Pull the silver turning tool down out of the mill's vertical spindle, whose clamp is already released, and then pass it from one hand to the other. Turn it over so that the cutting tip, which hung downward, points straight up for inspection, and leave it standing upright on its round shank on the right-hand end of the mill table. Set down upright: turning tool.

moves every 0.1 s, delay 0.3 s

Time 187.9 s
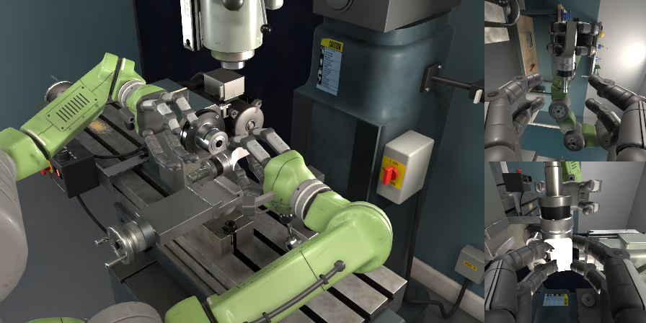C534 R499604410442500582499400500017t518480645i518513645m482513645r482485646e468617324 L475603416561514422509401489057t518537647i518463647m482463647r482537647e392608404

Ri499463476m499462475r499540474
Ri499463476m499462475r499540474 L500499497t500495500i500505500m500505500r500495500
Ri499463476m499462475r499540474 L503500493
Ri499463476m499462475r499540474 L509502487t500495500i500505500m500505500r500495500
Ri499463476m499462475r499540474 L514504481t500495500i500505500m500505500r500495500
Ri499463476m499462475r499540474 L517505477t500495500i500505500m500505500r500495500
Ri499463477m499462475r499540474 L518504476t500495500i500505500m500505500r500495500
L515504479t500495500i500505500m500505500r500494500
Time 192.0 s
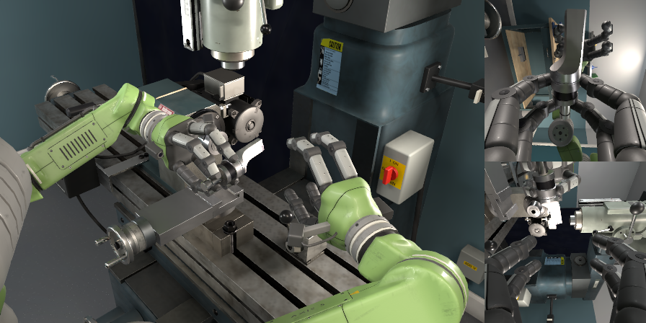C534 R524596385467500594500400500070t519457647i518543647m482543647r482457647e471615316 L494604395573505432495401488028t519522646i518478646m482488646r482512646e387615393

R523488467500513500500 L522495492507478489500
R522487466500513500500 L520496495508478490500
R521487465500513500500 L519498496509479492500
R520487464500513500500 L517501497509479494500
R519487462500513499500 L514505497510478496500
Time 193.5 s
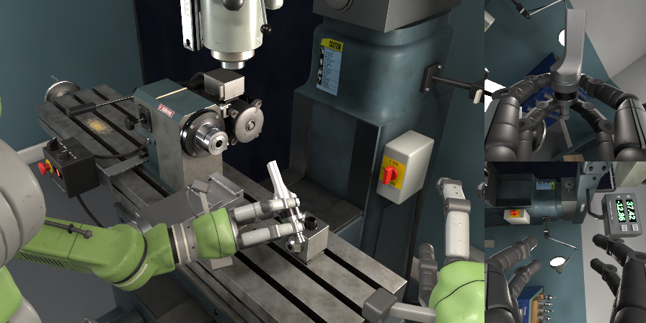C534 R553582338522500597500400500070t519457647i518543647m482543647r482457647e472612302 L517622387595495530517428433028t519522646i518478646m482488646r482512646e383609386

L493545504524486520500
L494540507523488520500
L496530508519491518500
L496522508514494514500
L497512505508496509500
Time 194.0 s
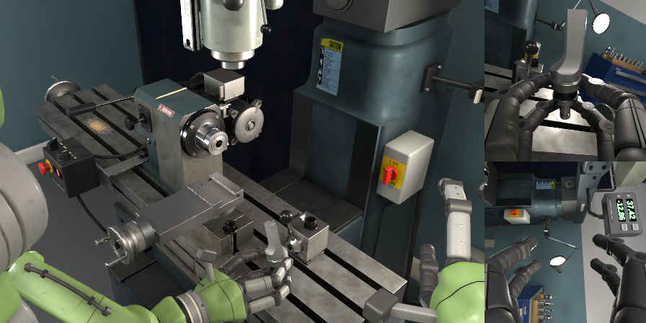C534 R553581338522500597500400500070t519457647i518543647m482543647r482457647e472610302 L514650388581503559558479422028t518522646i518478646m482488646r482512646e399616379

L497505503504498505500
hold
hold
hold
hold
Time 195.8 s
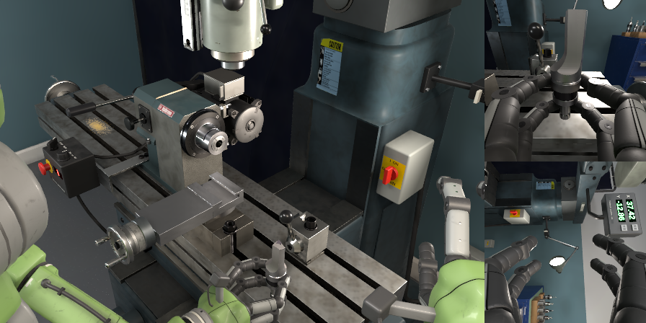C534 R553581339522500597500400500070t519457647i518543647m482543647r482457647e472610302 L513658391576506565565500424028t518522646i518478646m482488646r482512646e404616377

L500508501
L499506501500500501500
L499503501
hold
hold
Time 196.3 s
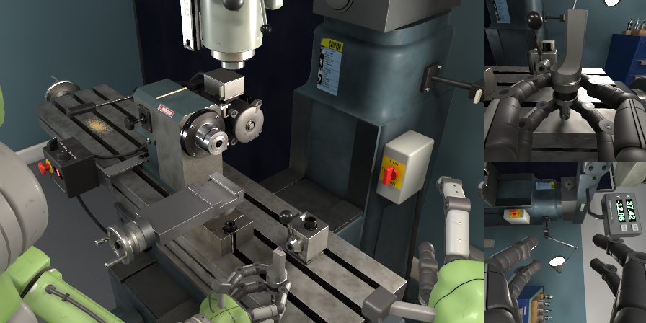C534 R553581339522500597500400500070t519457647i518543647m482543647r482457647e472610302 L514662391576506565565500424028t518522646i518478646m482488646r482512646e406618376

L498501501
hold
Lt500477490i500534484m500532480r500466480
Lt500491497i500514496m500514494r500486494
L498500500t500501500i500500501m500500501r500500501
Lt500501500i500499500m500499500r500501500
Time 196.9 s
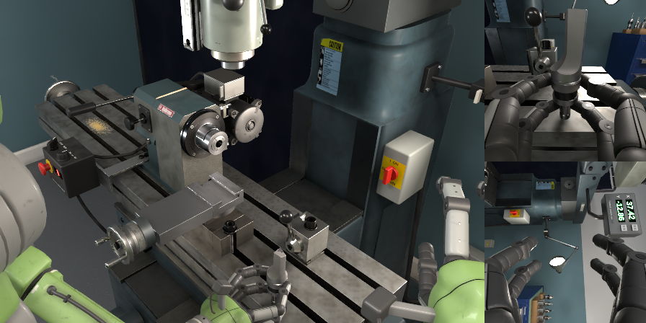C534 R553581339522500597500400500070t519457647i518543647m482543647r482457647e472610302 L514663391576506565565501424028t519522646i518478646m482488646r482512646e406618376

Lt500501500i500499500m500499500r500501500
Lt500501500i500499499m500499499r500501499
L497499499t500505500i500496499m500495499r500505499
L491499494t500512500i500489499m500481499r500518499
L484498487t500516500i500485500m500477500r500523500
L477495484t500517500i500483500m500477500r500523500
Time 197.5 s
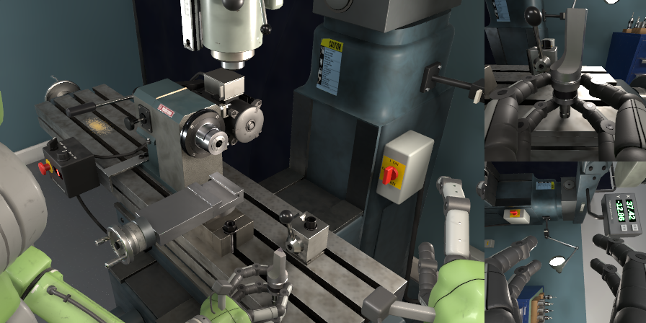C534 R553581339522500597500400500070t519457647i518543647m482543647r482457647e472610302 L514663391576506565565501424035t519526646i518475646m482485647r482515647e406618376

L473490484t500517500i500482500m500480500r500520500
Re500499500 L470485485i500487500m500486500r500514500e475501506
L470482487t500505500i500494500
L475483492t500499500m500496500
L483487496
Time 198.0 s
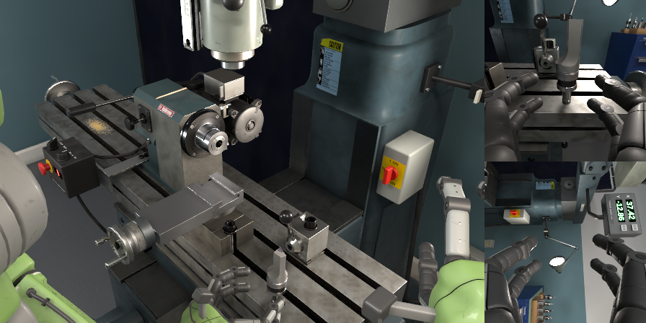C534 R553581339522500598500400500070t519457647i518543647m482543647r482457647e472610302 L505661385576507565565501424076t519547646i518455646m482458646r482542647e399617376

L491492499
hold
hold
L499500500
hold
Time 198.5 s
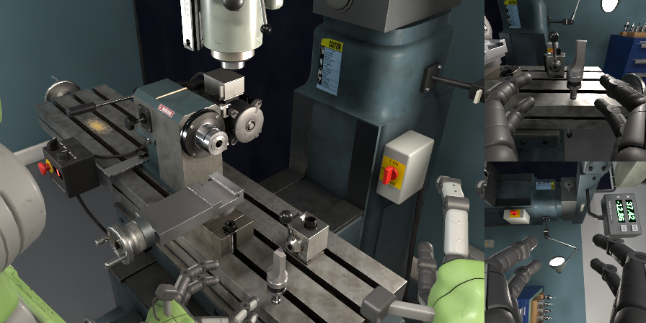C534 R553581339522500598500400500070t519457647i518543647m482543647r482457647e472610302 L494654381576507565565501424086t519551646i518449646m482450647r482550647e390616380

hold
hold
L498499501
hold
hold
hold
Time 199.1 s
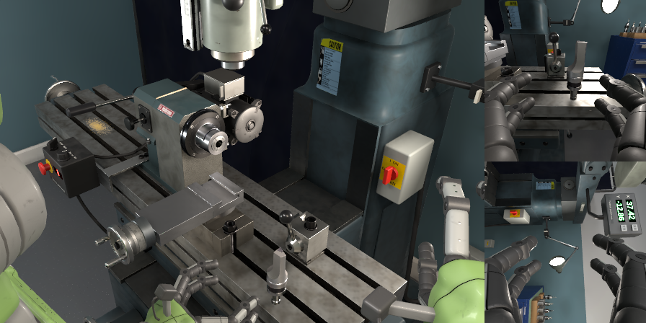C534 R553581339522500597500400500070t519457647i518543647m482543647r482457647e472610302 L494654381576506565565501424086t519551646i518449646m482450647r482550647e390616380

hold
hold
hold
hold
hold
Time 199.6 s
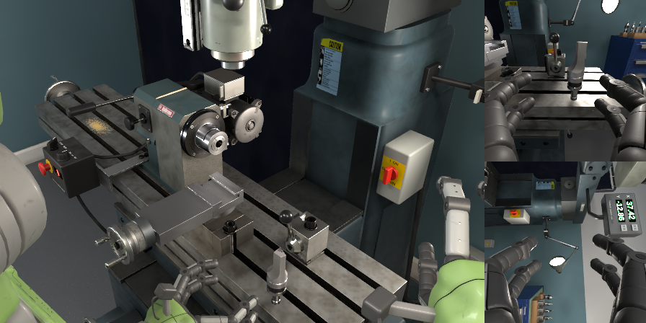C534 R553581339522500597500400500070t519457647i518543647m482543647r482457647e472610302 L494654382576506565565501424086t519551646i518449646m482450647r482550647e389616380

hold
hold
hold
hold
hold
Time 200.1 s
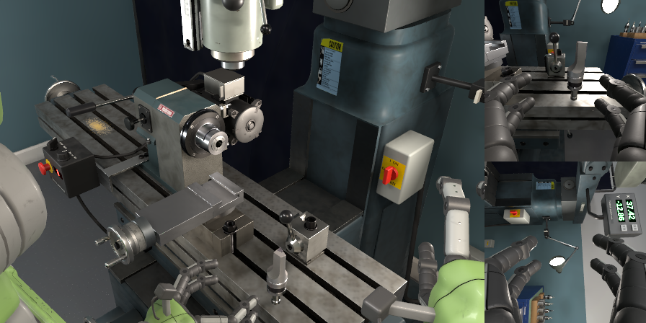C534 R553581339522500597500400500070t519457647i518543647m482543647r482457647e472610302 L494654382576506565565501424086t519551646i518449646m482450647r482550647e389616380

done
